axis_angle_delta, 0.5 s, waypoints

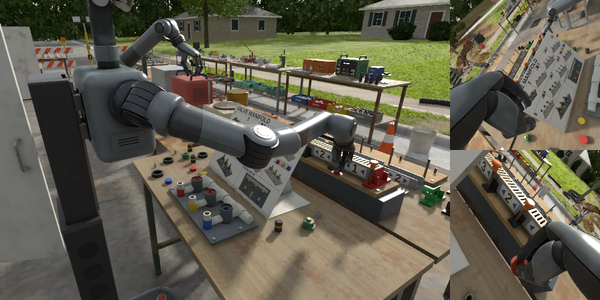R 738 -336 194, -1 0 -100, 94 35 -1, 5, tips 17 35 123, 24 55 124, 6 56 124, -13 41 60. L 462 299 491, -1 1 -100, -76 66 1, 19, tips 17 -29 124, 25 -65 124, 6 -65 125, -13 -40 67. Base. Camera -114 -903 665, 49 78 -39, 85 -53 0

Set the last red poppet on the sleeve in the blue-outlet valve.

right position: -8.8 0.8 1.5; rotation: 0.00 0.00 1.00 9.0; gripper: 0.0; thumb: 0.1 0.6 -0.2; index: 0.0 -0.2 -0.1; middle: 0.0 -0.2 -0.1; ring: 0.0 0.1 -0.2
left position: 0.0 0.0 0.0; gripper: 2.0; thumb: 0.0 0.0 0.0; index: 0.0 -0.1 0.0; middle: 0.0 0.0 0.0; ring: 0.0 0.0 -0.1
